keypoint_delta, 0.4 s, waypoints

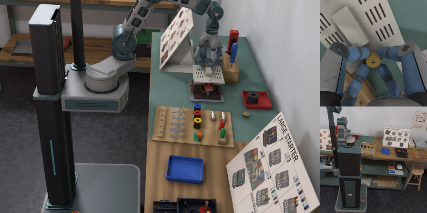R 278 893 1738, -1 100 0, -27 0 96, 30, tips 0 -24 157, 25 0 157, 0 24 157, -25 0 158. Base. Camera 1017, 3 55 83, 100 -6 0

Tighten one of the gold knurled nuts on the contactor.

R500500499537501527465500475t500499500i500500500m500501500r500500500 B500500500
